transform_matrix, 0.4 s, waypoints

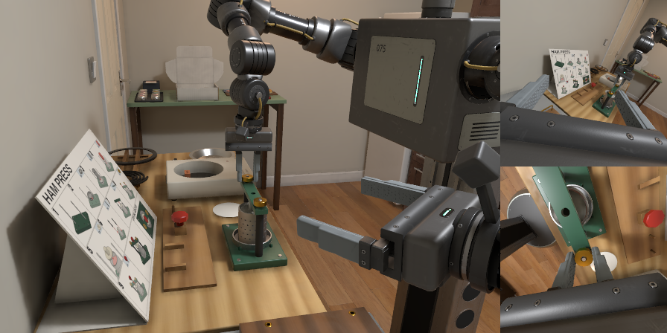R 434 -123 1002, 0 0 -100, 97 -24 0, 28. L 497 419 1178, 45 -89 -7, -89 -45 9, 110. Camera 716 762 1364, -29 -89 -34, -95 30 2
right matrix: 0.244 0.970 0.002 0.434 0.970 -0.244 -0.004 -0.123 -0.004 0.003 -1.000 1.002; gripper: 0.028
left matrix: 0.110 -0.887 0.448 0.497 -0.022 -0.453 -0.891 0.419 0.994 0.088 -0.069 1.178; gripper: 0.110

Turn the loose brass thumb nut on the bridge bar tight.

right matrix: 0.925 0.380 0.006 0.433 0.380 -0.925 -0.003 -0.124 0.004 0.005 -1.000 1.002; gripper: 0.019
left matrix: 0.109 -0.887 0.448 0.497 -0.023 -0.453 -0.891 0.419 0.994 0.087 -0.070 1.179
